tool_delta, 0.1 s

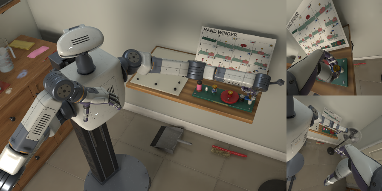R -219 728 679, -1 100 0, 83 0 56, 96, tips 15 -12 123, 21 106 124, 4 106 125, -13 107 122, -28 104 102. L 483 1119 1085, 0 100 0, 1 0 -100, 20, tips 15 -26 124, 24 -61 125, 6 -61 125, -10 -40 65, -21 -39 59. Base. Camera 1186, -6 70 71, 100 9 0

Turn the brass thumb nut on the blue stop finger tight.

R499499500500500500500t500500500 L500501500500500500482t504463484i497519492m499517491r500500497l500500497 B500500500
